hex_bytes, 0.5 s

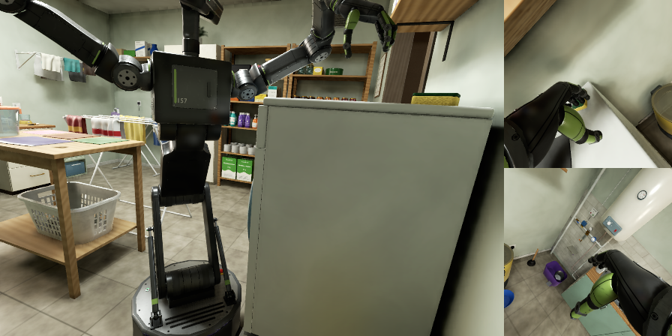R -406 -299 573, 4 97 -24, 9 -24 -97, 96, tips 15 -12 123, 21 106 124, 4 106 125, -13 107 122, -28 104 102. L 282 -165 672, 12 99 -9, -85 15 51, 70, tips 15 -4 124, 21 -90 125, 4 -89 125, -12 -90 122, -26 -88 110. Camera 1135, 1 24 97, 100 -6 0

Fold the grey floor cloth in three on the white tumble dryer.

80A7F97FB8008008000008008008008008008008008008008008008008008008000B874F8D06B9785430457800800800800800800800800800800800800800800800
